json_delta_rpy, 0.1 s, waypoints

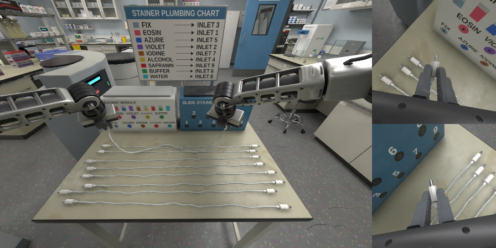R 556 -174 126, 41 -29 -87, -58 -81 0, 12. L 554 333 128, 45 23 -87, 46 -89 0, 12. Base. Head 0 37. Camera 127 0 464, 80 0 -60, 0 -100 0

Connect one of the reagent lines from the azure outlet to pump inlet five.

{"right": {"position": {"x": 13.5, "y": 12.2, "z": -13.0}, "rotation": {"roll": 0.0, "pitch": 0.0, "yaw": 9.0}, "grip": 0.00}, "left": {"position": {"x": 13.7, "y": -15.3, "z": -14.0}, "rotation": {"roll": 0.0, "pitch": 0.0, "yaw": -7.5}, "grip": 0.00}, "head": {"pan": 0.9, "tilt": 0.0}}
